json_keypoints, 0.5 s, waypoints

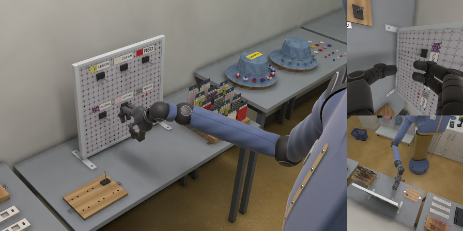R 873 -551 996, 68 -33 -66, 59 -28 75, 34, tips 0 -29 158, 15 27 160, -15 28 160. Base. Camera 221 834 2076, 26 -79 -56, -94 -34 5
{"arm": {"points": [792.0, -510.8, 1075.3, 857.0, -543.0, 976.0, 889.1, -558.3, 1016.6], "thumb": [0.0, -29.0, 158.1], "index": [15.2, 27.2, 159.8], "middle": [-15.2, 27.6, 159.8]}, "base": [0.0, 0.0, 0.000]}

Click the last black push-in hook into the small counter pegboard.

{"arm": {"points": [884.2, -392.4, 979.1, 891.8, -397.2, 856.4, 938.4, -419.5, 872.0], "thumb": [0.0, -28.9, 158.2], "index": [15.2, 27.3, 159.8], "middle": [-15.2, 27.7, 159.7]}, "base": [0.1, 0.0, 0.000]}
